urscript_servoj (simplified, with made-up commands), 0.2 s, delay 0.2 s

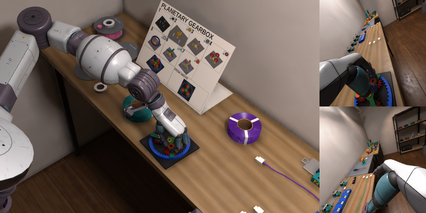R joints 20 104 34 138 -127 90 -27, 646 -413 274, 77 14 -62, 16 -99 -2, 119, tips 21 -14 152, 30 130 154, 6 130 155. L joints 147 56 -113 117 93 -44 6, 694 141 53, 2 2 -100, -60 80 0, 15, tips 22 -40 152, 34 -76 155, 9 -75 154. Torso joints 291. Base. Camera 318 -625 1143, 27 63 -72, 92 -39 0
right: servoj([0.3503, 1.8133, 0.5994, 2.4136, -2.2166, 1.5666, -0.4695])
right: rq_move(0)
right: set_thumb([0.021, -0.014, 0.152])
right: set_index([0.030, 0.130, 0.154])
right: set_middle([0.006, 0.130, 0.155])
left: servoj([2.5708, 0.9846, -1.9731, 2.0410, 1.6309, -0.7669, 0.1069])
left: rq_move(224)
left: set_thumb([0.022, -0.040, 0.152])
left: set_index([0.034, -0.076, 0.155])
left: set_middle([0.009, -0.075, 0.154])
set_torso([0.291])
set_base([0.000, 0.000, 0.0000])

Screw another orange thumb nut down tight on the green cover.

left: servoj([2.3286, 0.9513, -1.6896, 1.8519, 2.0409, -1.0178, -0.7091])
left: rq_move(254)
left: set_thumb([0.023, -0.054, 0.148])
left: set_index([0.032, -0.067, 0.152])
left: set_middle([0.009, -0.068, 0.151])
